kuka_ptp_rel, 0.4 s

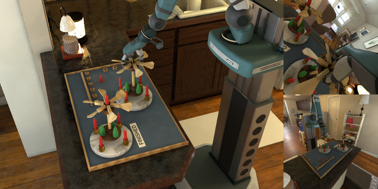R joints 21 24 133 -15 -13, 493 -161 1142, -2 -13 -99, 98 -20 1, 37, tips 14 10 124, 15 78 125, 6 45 62. Torso joints 882. Base. Camera 955 994 2008, -31 -70 -65, -91 41 -1

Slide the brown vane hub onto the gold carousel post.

PTP_REL {A1 -0.04, A2 0.02, A3 0.01, A4 -0.06, A5 -0.03}
GRIP(40.6)
SET_thumb({thumb_x -0.9, thumb_y -24.8, thumb_z 2.6})
SET_index({index_x -2.1, index_y 24.7, index_z 4.1})
